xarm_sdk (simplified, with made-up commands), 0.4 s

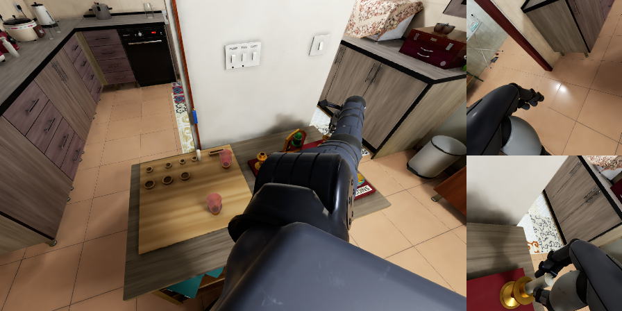R 8 -925 149, 0 -1 -100, 9 -100 1, 9, tips 15 35 124, 23 59 125, 5 57 125, -10 43 56, -22 42 51. L 399 342 297, 0 0 -100, -98 -20 0, 96, tips 15 12 123, 21 -106 124, 4 -106 125, -13 -107 122, -28 -104 102. Base. Head -61 47. Camera 88 -68 727, 33 -60 -73, -88 -48 0
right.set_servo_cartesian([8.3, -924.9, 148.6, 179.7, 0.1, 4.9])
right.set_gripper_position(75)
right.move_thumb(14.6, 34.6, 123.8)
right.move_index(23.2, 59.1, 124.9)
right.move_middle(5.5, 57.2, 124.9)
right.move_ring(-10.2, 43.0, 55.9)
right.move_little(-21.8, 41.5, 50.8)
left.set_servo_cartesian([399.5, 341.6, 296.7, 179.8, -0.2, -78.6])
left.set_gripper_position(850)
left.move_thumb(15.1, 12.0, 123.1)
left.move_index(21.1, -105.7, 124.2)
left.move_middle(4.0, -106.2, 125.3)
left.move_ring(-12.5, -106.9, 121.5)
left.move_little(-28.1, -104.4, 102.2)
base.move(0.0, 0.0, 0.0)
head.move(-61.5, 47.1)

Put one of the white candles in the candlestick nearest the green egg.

right.set_servo_cartesian([7.4, -924.1, 125.5, 180.1, 0.1, 4.8])
right.set_gripper_position(0)
right.move_thumb(15.4, 53.6, 116.8)
right.move_index(21.6, 49.7, 122.0)
right.move_middle(5.4, 48.2, 120.8)
right.move_ring(-10.6, 42.5, 55.5)
right.move_little(-21.4, 41.5, 50.8)
left.set_servo_cartesian([399.6, 339.9, 297.1, 179.8, -0.1, -78.6])
